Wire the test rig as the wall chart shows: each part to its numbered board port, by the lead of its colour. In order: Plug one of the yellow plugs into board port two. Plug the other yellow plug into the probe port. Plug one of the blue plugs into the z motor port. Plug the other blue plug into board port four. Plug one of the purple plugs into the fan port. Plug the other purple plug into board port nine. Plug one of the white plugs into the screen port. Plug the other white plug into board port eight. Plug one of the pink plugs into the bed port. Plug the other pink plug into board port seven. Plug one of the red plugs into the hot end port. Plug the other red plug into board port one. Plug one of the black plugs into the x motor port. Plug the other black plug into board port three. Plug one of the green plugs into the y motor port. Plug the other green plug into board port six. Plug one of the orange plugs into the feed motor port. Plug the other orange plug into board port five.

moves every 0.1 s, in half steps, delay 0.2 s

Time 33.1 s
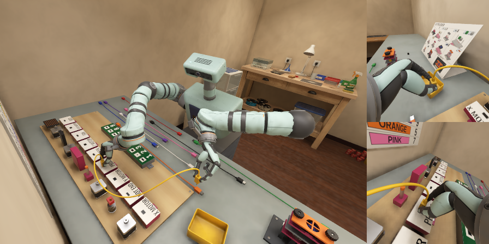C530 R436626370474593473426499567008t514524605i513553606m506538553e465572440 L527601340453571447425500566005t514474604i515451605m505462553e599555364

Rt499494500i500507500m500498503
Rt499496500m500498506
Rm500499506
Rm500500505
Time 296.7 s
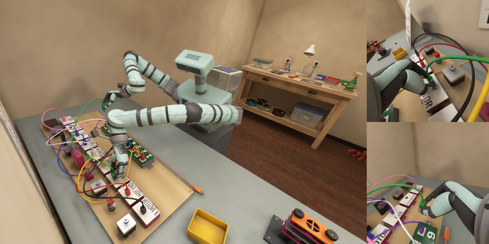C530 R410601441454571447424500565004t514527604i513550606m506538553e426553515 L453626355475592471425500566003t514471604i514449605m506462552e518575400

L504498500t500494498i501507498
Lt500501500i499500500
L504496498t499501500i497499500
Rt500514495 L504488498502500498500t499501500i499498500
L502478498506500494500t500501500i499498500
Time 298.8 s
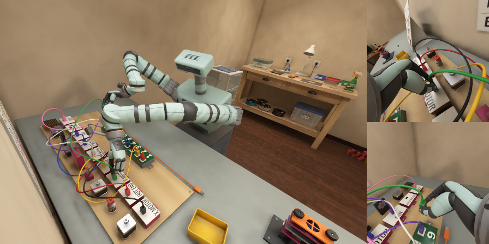C530 R410601440454571447424500565004t513527604i513550606m506538553e426553516 L452620354480595477424500565000t513470604i514454605m505463562e514577405

Lt501486495i502514495m500500497
Lt501486494i502514494
L506506502t501488495i502513495m500500497
L506514502t501490497i502511496m500500497
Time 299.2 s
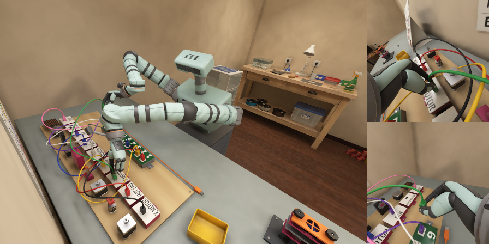C530 R410601440454571447424500565004t513527604i513550606m506538553e426553516 L452620354480595477424500565000t513468604i513454605m505464560e514577405

L506520502t501491497i502510496
L504526502m500500497
L502530500t500492497
L502530498m500500497
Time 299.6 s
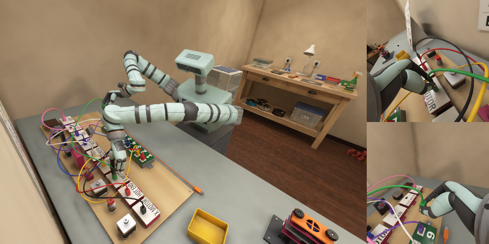C530 R411601441454571446424500565004t513527604i513550606m506538553e426553515 L453622355480595476424500565000t514468604i514454605m505463556e515577404

R500498496 L502526500t500489496i502512495
L502524500t500484495i502515494m500500498
L502514500t500483494i502516493m500499498
L502504500t499482493i501517492
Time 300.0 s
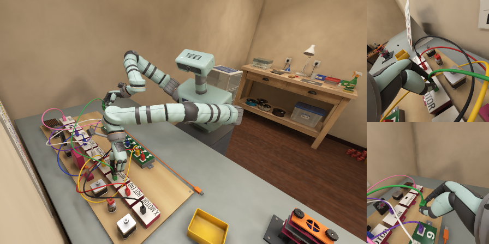C530 R411601441454571446424500565004t513527604i513550606m506538553e426554515 L453622355480595476424501565000t516469604i516455605m505463554e515578404

L502502500t499484494i501515493
Lt499487495i501513494
Rt500513495i503485494 Lt499489496i501511495
Lt500491497i502510497
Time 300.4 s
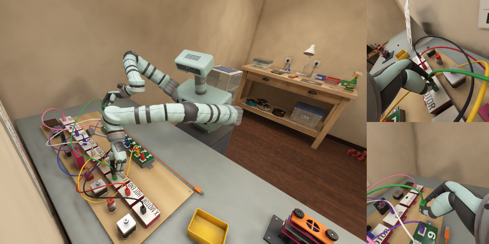C530 R410601440454571447424500565004t513527604i513550606m506538553e426554515 L453622355480595476424500565000t514469604i514454605m505462553e515577404

Lt500492497i501509497
hold
Lt500493498i501507497
Lt499495499i500505498m500500501
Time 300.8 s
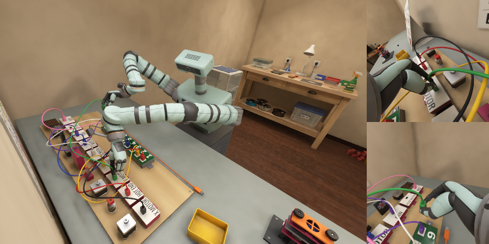C530 R410601440454571447424500565004t511527604i514549605m506538553e426553515 L453622355480595476424500565000t514469604i514454605m505462553e515577404

Rt503514496
L504502502m500500502
L506498502
L506496502t500496499i501505499m500500502
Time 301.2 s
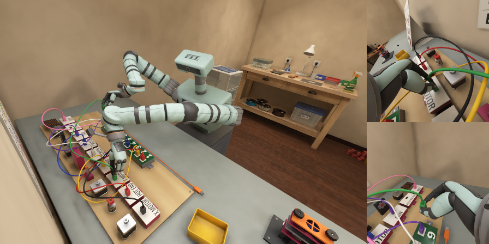C530 R410601440454571447424500565005t511526604i515549605m506538553e426553515 L452622355480595476424500565000t514469604i514454605m505462554e515577404

Rt504515495i501487495 L506494500t499497499i500504499m500501502
L506490500t499498499i500503499m500501502
L506488502m500501502
Lm500500502
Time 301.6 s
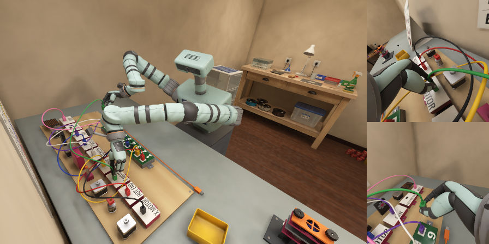C530 R410601440454571447424500565005t512526604i514549605m506538553e426553516 L452621355480595477424500565000t513469604i514454605m505463556e515576404

L506494502t500498500m500500502
Li500502500m500500502
hold
Lm500500501
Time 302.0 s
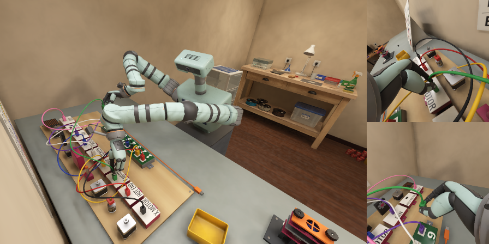C530 R410601440454571447424500565005t513526604i513550605m506538553e426553516 L452620355480595477424500565000t513469604i514454606m505464559e515576405

Lt500500499i500501499m500500501
Lt500506500i500494500m500500502
Lt500511500i499488500m500500503
Lt500512500i499487500m500500502
Lt500508500
